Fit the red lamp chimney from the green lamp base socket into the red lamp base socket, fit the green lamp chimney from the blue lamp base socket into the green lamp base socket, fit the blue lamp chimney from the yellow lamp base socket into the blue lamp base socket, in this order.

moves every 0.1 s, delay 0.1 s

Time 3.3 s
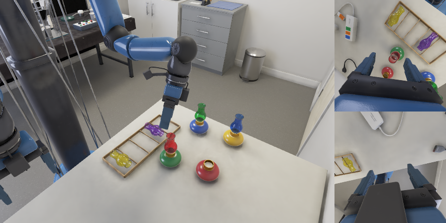C539 R420612323500600500435500424094e368576380 L499615380476593471510532594079e454572448

L499493504491475518500
L500490504491476520500
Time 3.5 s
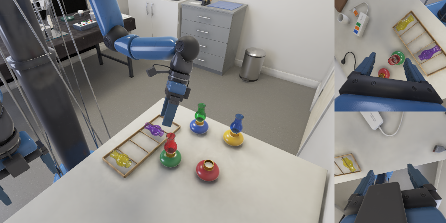C539 R420612322500600500435500424094e368576380 L499614381471586459487539591079e453573452

L502487504491476520500
L503486505491476521500
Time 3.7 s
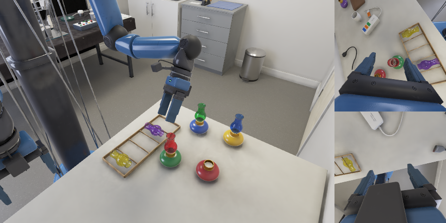C539 R420612323500600500435500424094e368576380 L499611382466578448464541584079e452573455

L504484506490477521500
L504482506490478522500
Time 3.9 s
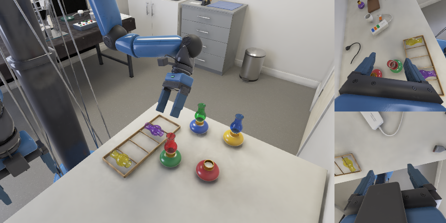C539 R420612323500600500435500424094e368576380 L500608383465569436443539573079e451574457

L506479507490479523500
L508478509490479523500
